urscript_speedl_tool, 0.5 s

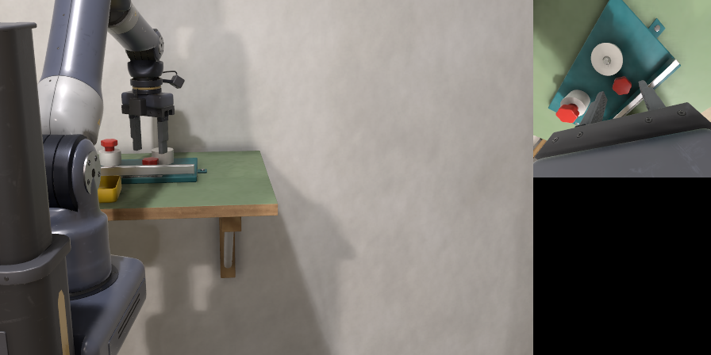R -262 338 1454, 0 100 0, 88 0 -48, 61. Camera 406, 0 27 96, 100 0 0

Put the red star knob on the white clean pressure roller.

speedl(in_tool([-0.001, -0.002, 0.062, 0.00, 0.00, 0.00]), a=5)
rq_move(152)
